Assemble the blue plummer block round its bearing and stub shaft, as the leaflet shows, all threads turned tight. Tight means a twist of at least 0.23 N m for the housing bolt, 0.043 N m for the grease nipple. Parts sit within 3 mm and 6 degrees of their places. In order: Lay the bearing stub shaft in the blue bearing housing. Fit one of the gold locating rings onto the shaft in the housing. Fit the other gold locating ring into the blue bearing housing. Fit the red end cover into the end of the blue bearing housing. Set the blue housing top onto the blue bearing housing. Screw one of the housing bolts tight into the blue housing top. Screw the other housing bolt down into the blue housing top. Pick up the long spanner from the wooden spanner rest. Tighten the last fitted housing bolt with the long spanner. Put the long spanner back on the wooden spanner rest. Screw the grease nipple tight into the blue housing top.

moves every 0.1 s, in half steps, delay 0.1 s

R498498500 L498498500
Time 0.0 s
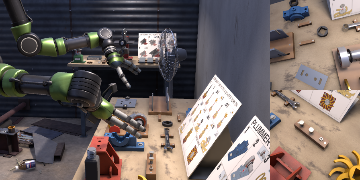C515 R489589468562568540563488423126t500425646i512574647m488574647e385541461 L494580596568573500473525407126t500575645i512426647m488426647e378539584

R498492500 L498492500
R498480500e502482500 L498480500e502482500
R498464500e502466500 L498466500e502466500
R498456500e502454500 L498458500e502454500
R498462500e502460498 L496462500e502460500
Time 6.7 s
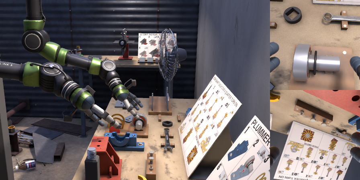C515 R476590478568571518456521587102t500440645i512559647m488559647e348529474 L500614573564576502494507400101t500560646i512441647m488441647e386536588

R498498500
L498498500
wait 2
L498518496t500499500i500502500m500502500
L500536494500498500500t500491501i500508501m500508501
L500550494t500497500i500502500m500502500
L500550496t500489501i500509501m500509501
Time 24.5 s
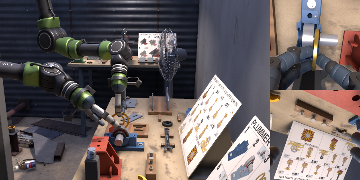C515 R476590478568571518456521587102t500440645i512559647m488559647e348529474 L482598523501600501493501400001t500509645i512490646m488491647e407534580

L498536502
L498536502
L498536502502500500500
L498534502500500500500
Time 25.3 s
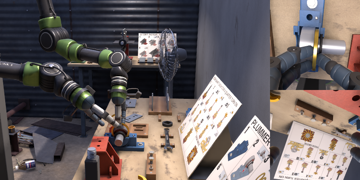C515 R476590478568571518456521587102t500440645i512559647m488559647e348529474 L482609523501600505492505400001t500509645i512490646m488491647e409534578

hold
hold
hold
Lt500496499i500503499m500503499
Lt500499500i500500501m500500501
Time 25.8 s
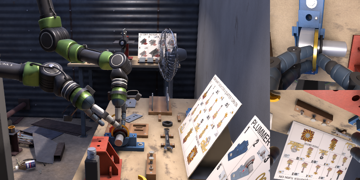C515 R476590478568571518456521587102t500440645i512559647m488559647e348529474 L482610523501600504492504400001t500509645i512490646m488491646e409533578

Lt500501500i500498500m500498500
Lt500502499i500497500m500497500
Lt500504500i500496500m500496500
Lt500509500i500491500m500491500
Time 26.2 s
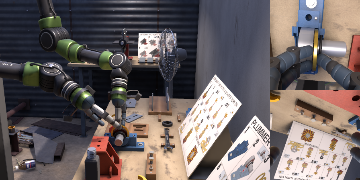C515 R476590478568571518456521587102t500440645i512559647m488559647e348529474 L482610523501600504492504400004t500511646i512489646m488490646e409533578

Lt500509500i500488500m500488500
Li500488500m500488501
Li500491500m500491501
Lm500494501
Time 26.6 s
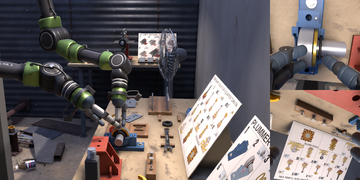C515 R476590478568571518456521587102t500440645i512559647m488559647e348529474 L482610523501600504492504400023t500520645i512479646m488480646e409533578

Li500503500
hold
L498490504i500505500m500498501
L497472512m500499501
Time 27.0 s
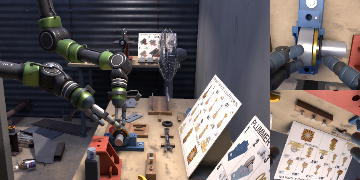C515 R476590478568571518456521587102t500440645i512559647m488559647e348529474 L482610523501600504492504400027t500521645i512477646m488476646e409533578

L495460537m500501500
L490458575498500500500m500504500
L486468609498498500500m500504500
L482482634496498500500
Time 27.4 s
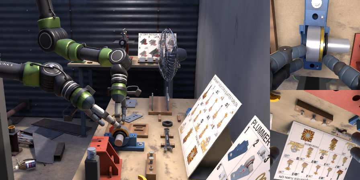C515 R476590478568571518456521587102t500440645i512559647m488559647e348529474 L482606527501600504492504400025t500521645i512480646m488476647e406534581

L483490644m500502500
L481496650498498500500
L481500648498498502500
L481506648
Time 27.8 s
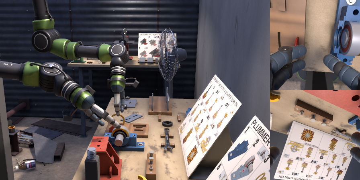C515 R476589478568571518456521587102t500440645i512559647m488559647e348529474 L480603548501600501493501400024t500521645i512480646m488480647e397536587

L483520644500498502500
L482538638500498500500
L485554617498498500500
L487560589
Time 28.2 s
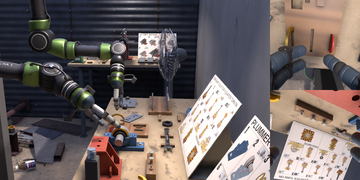C515 R476590478568571518456521587102t500440645i512559647m488559647e348529474 L477606570500600500494500400024t500521645i512480646m488480647e393536588

L492550559
L496532532
hold
hold
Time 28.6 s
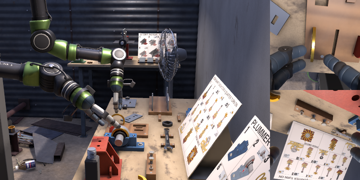C515 R476590478568571518456521587102t500440645i512559647m488559647e348529474 L476614582500600499494499400024t500521645i512480646m488480647e394536589

hold
hold
L496512498502500500500
L496522498
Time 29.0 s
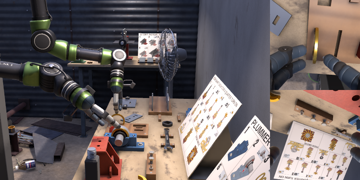C515 R476590478568571518456521587102t500440645i512559647m488559647e348529474 L476614583500600499494499400024t500521645i512480646m488480647e394536589

L496530498
L496530500
hold
L498512500
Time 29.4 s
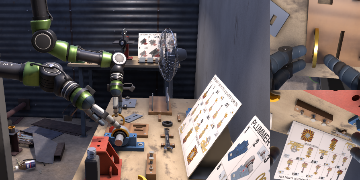C515 R476590478568571518456521587102t500440645i512559647m488559647e348529474 L475619583500600500494500400024t500521645i512480646m488480647e395536589

hold
hold
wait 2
Lt500496501i500504501m500505500
hold
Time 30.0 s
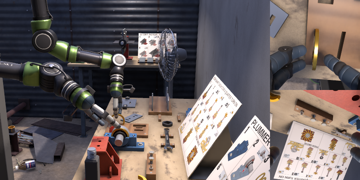C515 R476590478568571518456521587102t500440645i512559647m488559647e348529474 L475620583500600500494500400024t500521645i512480646m488480647e395536589

Lt500495500i500504500m500506500
Lt500494500i500506500m500506500
Lt500494500i500506500m500506500
Lt500494500i500505500m500506500
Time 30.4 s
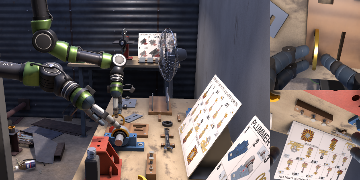C515 R476590478568571518456521587102t500440645i512559647m488559647e348529474 L475620583500600500494500400013t500515646i512484647m488486647e395536589

Lt500494500i500506500m500506500
Lt500494500i500506500m500506500
L498496500t500499499i500506499m500501499
L498490500t500496498i500502499m500504498
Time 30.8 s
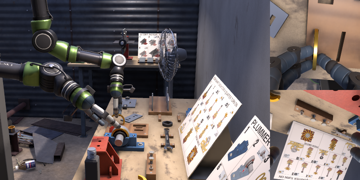C515 R476590478568571518456521587102t500440645i512559647m488559647e348529474 L475620583500600500494500400002t500510647i512490647m488491648e395536589

L498480500t500492496i500504497m500506497
L498468500t500488495i500506497m500508497
L500448494t500489495
L501422482t500491496i500507497m500508497
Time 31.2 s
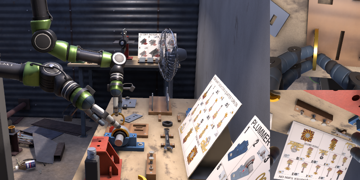C515 R476590478568571518456521587102t500440645i512559647m488559647e348529474 L475618583500600500494500400001t500509646i512490647m488491647e395536589

L503400462m500509496
L507388437
L511398409
L513422383
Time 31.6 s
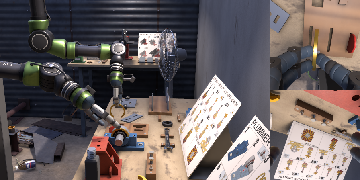C515 R476590478568571518456521587102t500440645i512559647m488559647e348529474 L476604578501600500494500400001t500509646i512490647m488491647e392536589

L516450364
L517474354
L519490348496500500500
L519502348
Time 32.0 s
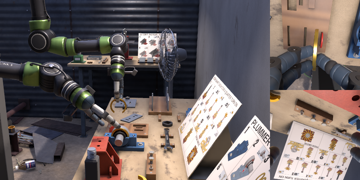C515 R476590478568571518456521587102t500440645i512559647m488559647e348529474 L479594559500600501494501400001t500509646i512490647m488491647e394536588

L517508360
L513512383
L510512417
L504508452
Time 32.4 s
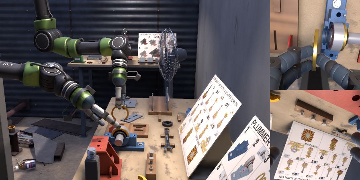C515 R476590478568571518456521587102t500440645i512559647m488559647e348529474 L482595537500600500494500400001t500509646i512490647m488491647e402535584

hold
hold
hold
hold
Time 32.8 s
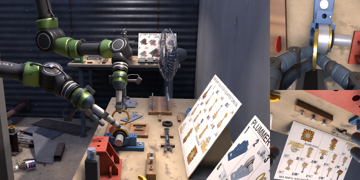C515 R476590478568571518456521587102t500440645i512559647m488559647e348529474 L482596531500600500494500400001t500509646i512490647m488491647e404535583

L500512498
L498524496500500498500
L498532496498500498500
L496534498496500498500
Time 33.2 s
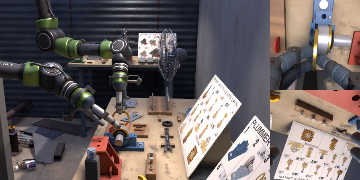C515 R476590478568571518456521587102t500440645i512559647m488559647e348529474 L483598531500600499494499400001t500509646i512490647m488491647e404535583

L498534500494500498500
L498532500
L498532500
L498530500500500500500
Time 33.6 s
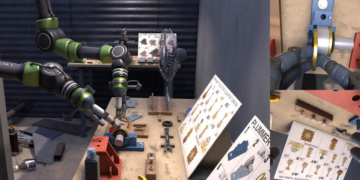C515 R476590478568571518456521587102t500440645i512559647m488559647e348529474 L482603531501600497494497400001t500509646i512491647m488491647e404535583

L498530500502500500500
L498526500504500500500
L498518498
L498510500
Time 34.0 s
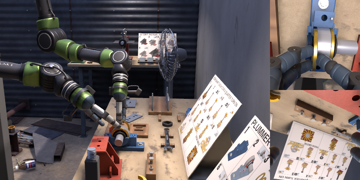C515 R476590478568571518456521587102t500440645i512559647m488559647e348529474 L482608530501600498494498400001t500509646i512491647m488491647e405535582

hold
L498500500
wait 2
Rt500509500i500493500m500493500 Lt500496498i500504498m500504498
Rt500512500i500489500m500489500 Lt500501500i500501500m500501500
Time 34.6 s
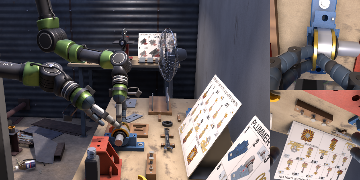C515 R476590478568571518456521587102t500440645i512559647m488559647e348529474 L482609530501600499494499400001t500509646i512491647m488491647e406534582

Rt500512500i500489500m500489500 Lt500502500i500498500m500499500
Rt500512500i500489500m500489500 Lt500503500i500497500m500497500
Rt500510500i500489500m500489500 Lt500503500i500496500m500496500
Rt500505500i500496500m500496500 Lt500508500i500492500m500492500
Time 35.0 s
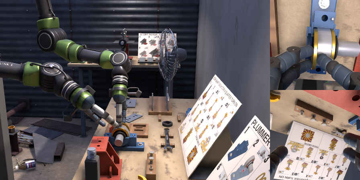C515 R476590478568571518456521587077t500453645i512547647m488547647e348529474 L482609530501600498494498400005t500511646i512489647m488489647e406534582

Rt500504500i500495500m500495500 Lt500518500i500485500m500485500
Ri500498500m500498500 Lt500529499i500478500m500479500
Rt500507499i500495499m500495499 Lt500534497i500474500m500475499
Rt500502500i500499500m500499500 Lt500524499i500476500m500476499
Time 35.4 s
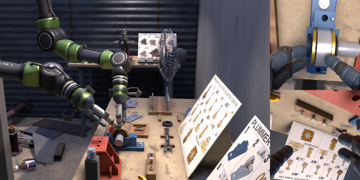C515 R476590478568571518456521587063t500460645i512540647m488540647e348529474 L482610530501600498494499400036t500528646i512475647m488476647e406534582

Rt500499500i500499500m500499500 Lt500511500i500485499
Lt500501501
hold
Li500499500
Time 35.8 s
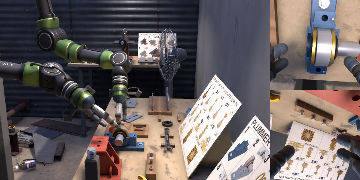C515 R476590478568571518456521587060t500461645i512539647m488539647e348529474 L482610530501600498494499400080t500550645i512453646m488453646e406534582

R497500516498496504500
R497504542497490508500
R498506576495482516500 L498488500
R498510610492474525500 L498470502
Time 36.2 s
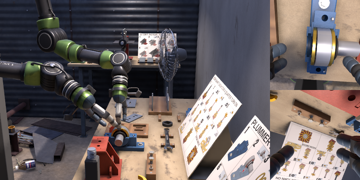C515 R476590481566573519453520586061t500461645i512538647m488538647e349529473 L482610530501600498494499400080t500549645i512452646m488452646e406534582

R496514635490468529500 L507450512502494500500
R495516647486464533500 L524434526502484500500
R494518653484464533500 L548428549500472500500
R496516655482462533500 L569428569500462500500
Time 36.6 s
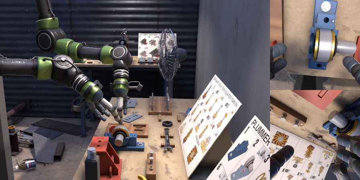C515 R476592500551582523438517576061t500461645i512538647m488538647e357531467 L484602532501600499498499400080t500549645i512452646m488452646e405535582

R494516657482462533500 L585434586500454500500
R496516657480462532500 L593440593500452500500
R494518657480464530500 L598444597500450500500
R496522655478464530500 L600448599500450500500
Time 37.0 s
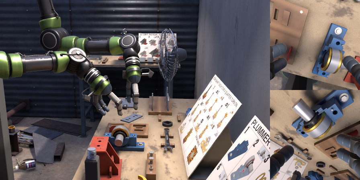C515 R475596524532592523422512561061t500461645i512538647m488538647e373535470 L497592545501600499522499402080t500549645i512452646m488452646e408534583

R495534649476464528500 L600448599502450500500
R497554639476462528500 L600450599502450500500
R495580621474462526500 L600450599502450500500
R497604596474464524500 L600450597500450500500
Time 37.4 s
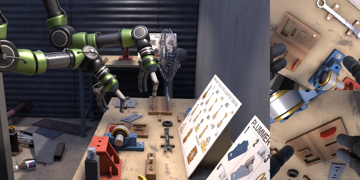C515 R474602547514598515410507544061t500461645i512538647m488538647e389536483 L513585560501600499547499412080t500549645i512452646m488452646e417532585

R497612570475468520500 L600450597500450500500
R498602546479472516500 L600450597500450500500
R496574528485480511500 L600450597502450500500
R495542512 L600448597502450500500
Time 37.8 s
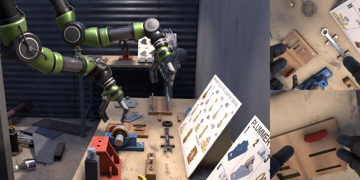C515 R474619558502600503404501527061t500461645i512538647m488538647e402532499 L529578575500600499568499427080t500549645i512452646m488452646e429528588

L600448597502450500500
L600448597502450500500
R498500498 L599448595502450498500
L600448597502450498500
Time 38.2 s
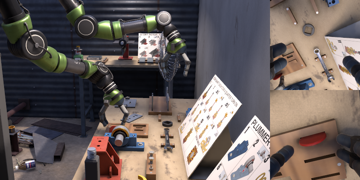C515 R474622559500600500403500524061t500461645i512538647m488538647e406530504 L545570590499600499585500448080t500549645i512452646m488452646e442521592

L600448597500450498500
L597448595500452500500
L589452587500454500500
L574460571502462500500
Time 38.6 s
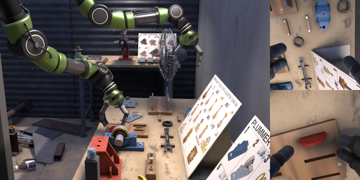C515 R474623559500600500403500524061t500461645i512538647m488538647e406530504 L560563605499600499596500472080t500549645i512452646m488452646e456509597

L550470550502472498500
L526480528502484498500
hold
hold
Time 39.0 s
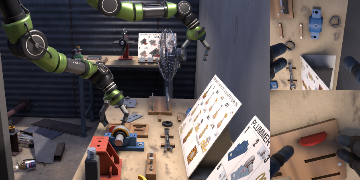C515 R474623559500600500403500524061t500461645i512538647m488538647e405530504 L569559614500600499599500487080t500549645i512452646m488452646e466497601

hold
hold
L498498496
hold
hold
R498498496
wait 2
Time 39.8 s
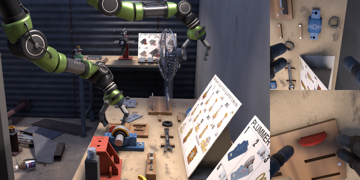C515 R474623559500600500403500524061t500461645i512538647m488538647e405530504 L569559614500600499599500487080t500549645i512452646m488452646e466496601

hold
R500514498
R502528498
R504538498
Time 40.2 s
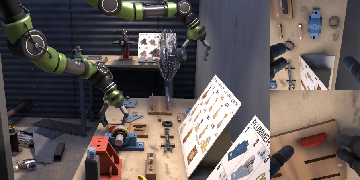C515 R474623559500600500403500524061t500461645i512538647m488538647e405530504 L569559614500600499599500487080t500549645i512452646m488452646e466496601

R502536498
R500526498
R498514498
hold
